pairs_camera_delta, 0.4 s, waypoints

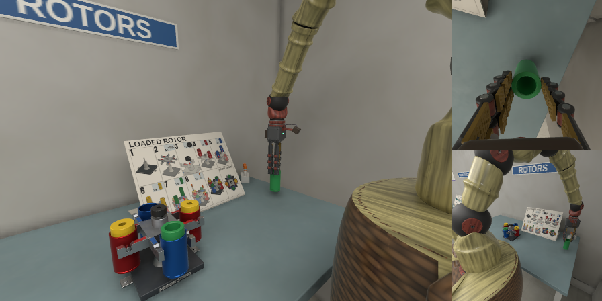R 213 75 866, 2 98 19, 53 -17 83, 43. Base. Camera 349, -2 -98 -18

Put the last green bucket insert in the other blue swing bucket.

position x=-118 y=-29 z=-109 rotation rx=-0.2 ry=-0.1 rz=+0.0 grip=-5 | base forward=+0 left=+0 turn_left=+0.0
